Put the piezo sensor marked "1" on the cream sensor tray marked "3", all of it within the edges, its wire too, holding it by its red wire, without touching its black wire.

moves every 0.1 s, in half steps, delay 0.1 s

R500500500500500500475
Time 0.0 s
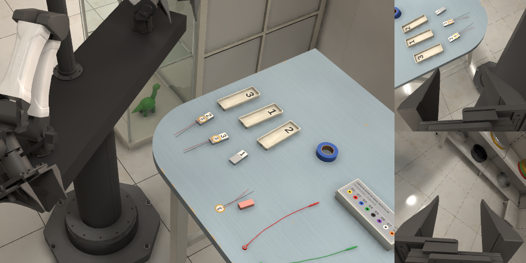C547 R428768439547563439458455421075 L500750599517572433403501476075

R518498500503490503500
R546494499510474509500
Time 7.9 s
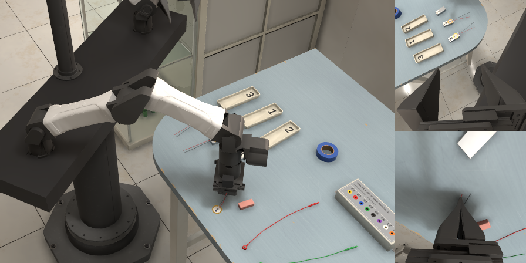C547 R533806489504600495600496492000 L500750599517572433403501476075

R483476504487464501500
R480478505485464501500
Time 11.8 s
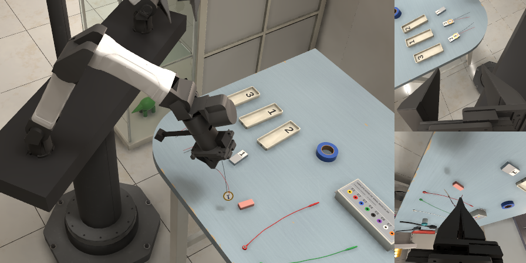C547 R521777479546588492532492595000 L500750599517572433403501476075

R513492565500452502500
R510492568501452502500
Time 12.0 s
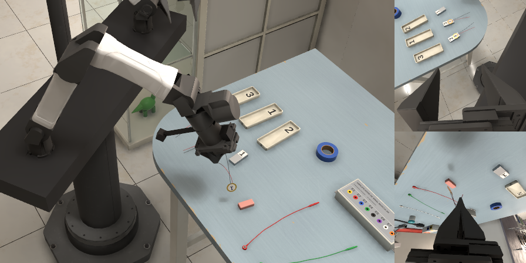C547 R523776484547588499518492598000 L500750599517572433403501476075

R509492570501454502500
R509492572500454500500
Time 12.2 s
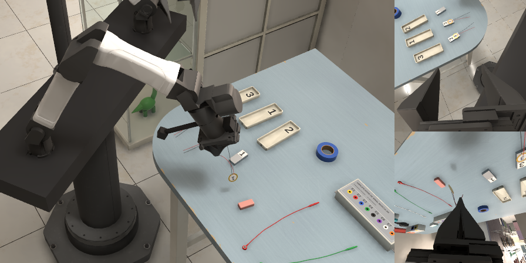C547 R523775488546589504508492599000 L500750599517572433403501476075

R507494578500454500500
R506498584500452500500
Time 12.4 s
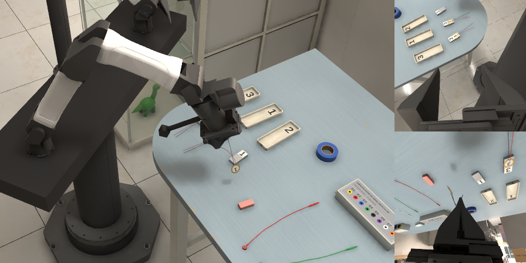C547 R524774496545589511491492599000 L500750599517572433403501476075

R504500592501454502500
R502502599501454502500
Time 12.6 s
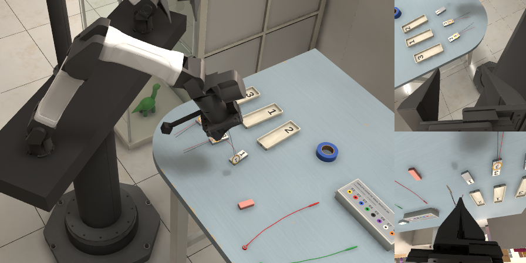C547 R525774501544589516481492598000 L500750599517572433403501476075

R500502609500456502500
R500500615500458500500
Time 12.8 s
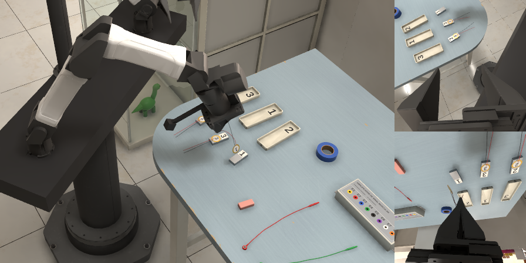C547 R525774509540589522468491594000 L500750599517572433403501476075

R501500620500460500500
R503502622500460500500
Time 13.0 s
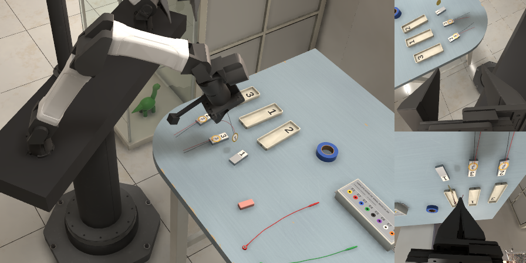C547 R525774518537589527456492590000 L500750599517572433403501476075

R507504623500460500500
R511504622503460497500
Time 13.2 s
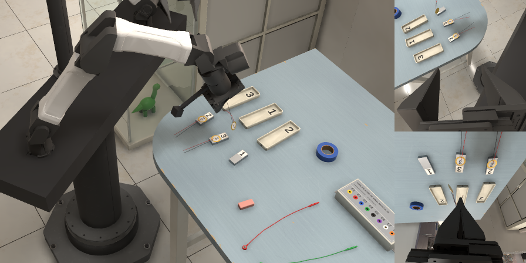C547 R525774529534589531446492584000 L500750599517572433403501476075

R520506618506462493500
R525508615509464488500
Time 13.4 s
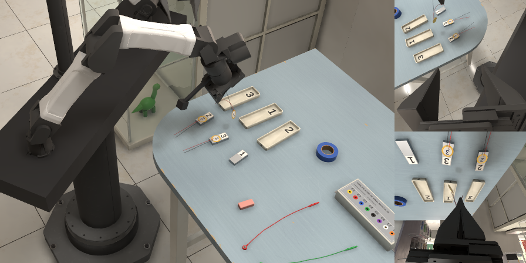C547 R526774539531588535437492577000 L500750599517572433403501476075

R536510606512470484500
R542514595515476483500
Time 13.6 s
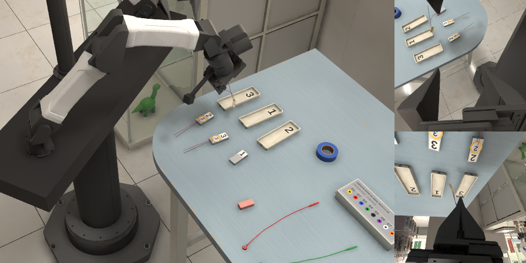C547 R529774551530586542427492568000 L500750599517572433403501476075

R551516585517486480500
R554518575518492478500
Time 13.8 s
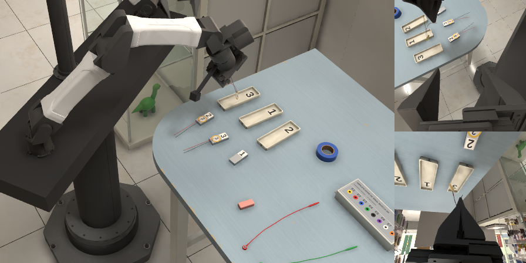C547 R532775558531582547423493563000 L500750599517572433403501476075

R553516560517496480500
R548512549515498483500
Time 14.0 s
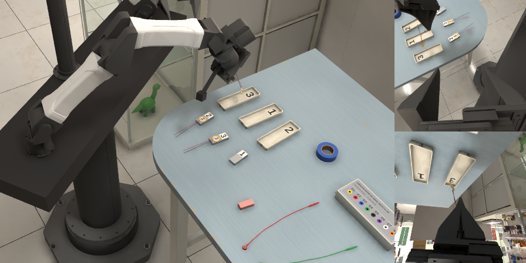C547 R535777563534579551422494562000 L500750599517572433403501476075

R536510536511500488500
R526508527508500492500
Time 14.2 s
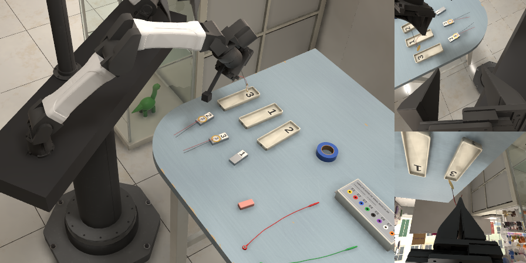C547 R540778567538575555421496561000 L500750599517572433403501476075

R517506516
hold
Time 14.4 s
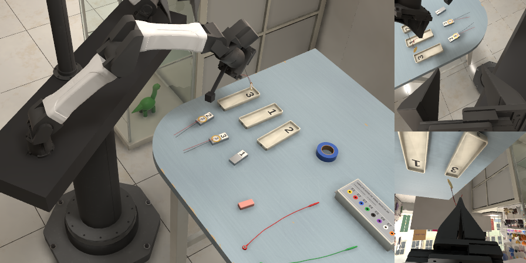C547 R543778570541572557421496561000 L500750599517572433403501476075

hold
hold
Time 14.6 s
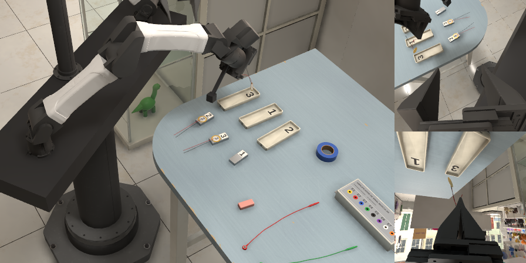C547 R543779570541572557421497561000 L500750599517572433403501476075

hold
R507516512503498497500
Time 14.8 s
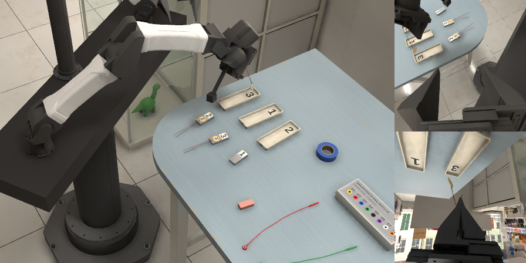C547 R543779570541572557421497561000 L500750599517572433403501476075

R513530515503494495500
R515540516503490495500
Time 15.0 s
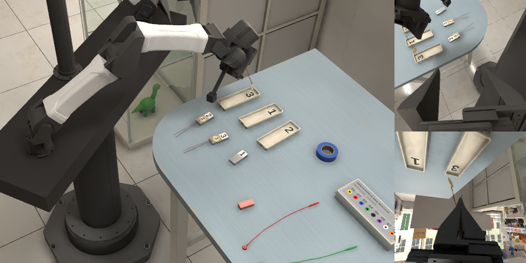C547 R543779570541571557421497561000 L500750599517572433403501476075

R509546513503488497500
R501548511502484499500
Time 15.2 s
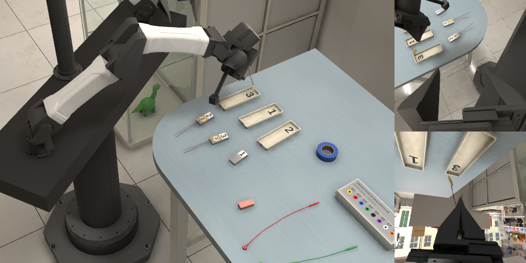C547 R545781571542570559420498560000 L500750599517572433403501476075

R499546506502482500500
R493542496502476500500
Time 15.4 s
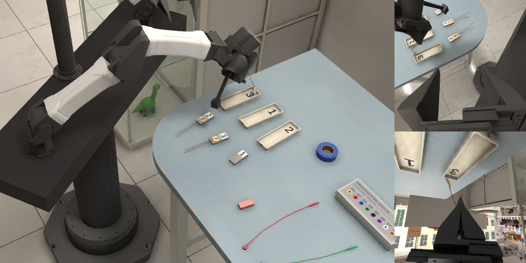C547 R545786572539569561417498555000 L500750599517572433403501476075

R489540485502472500500
R487538478502470500500
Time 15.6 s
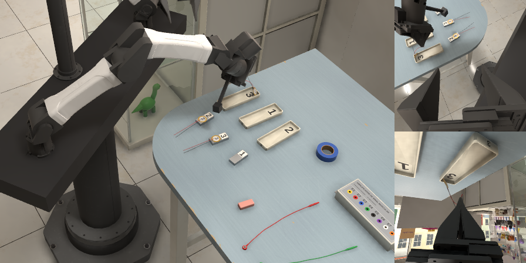C547 R545789573535569563414497551000 L500750599517572433403501476075

R485536478502470500500
R487528485
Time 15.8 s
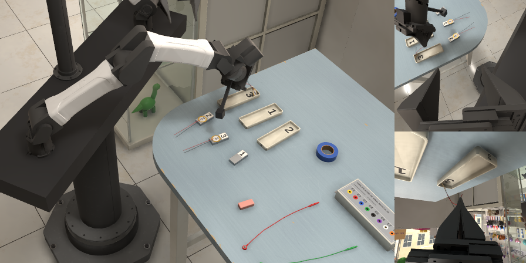C547 R544792571530568567410497543000 L500750599517572433403501476075

R494516492502488500500
hold
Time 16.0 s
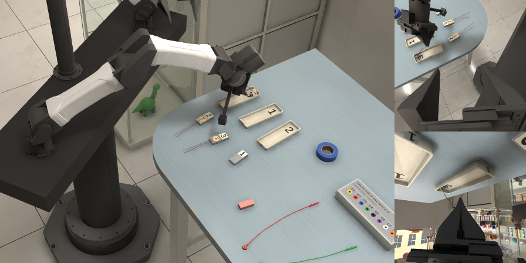C547 R543794569525568569407498536000 L500750599517572433403501476075

hold
hold
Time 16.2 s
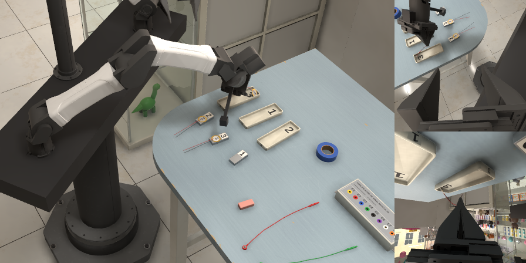C547 R543794569524567570406498534000 L500750599517572433403501476075

R493514496493504504500
R489520493486510507500
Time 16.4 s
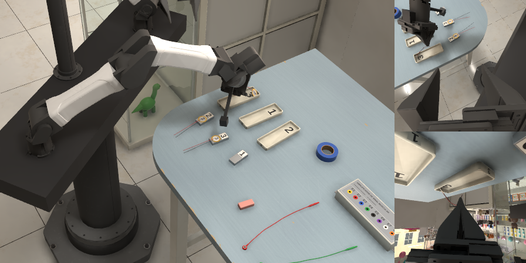C547 R542794569524568570406498534000 L500750599517572433403501476075

R486528488479516509500
R483530492477516511500
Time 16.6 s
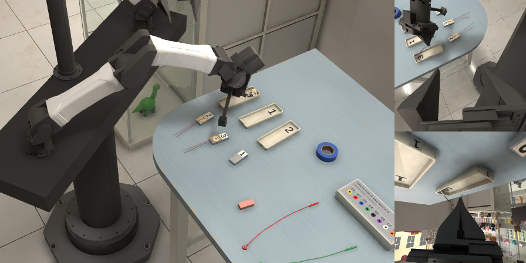C547 R542795569525571566407498537000 L500750599517572433403501476075

R481532495479516511500
R483530496481514510500
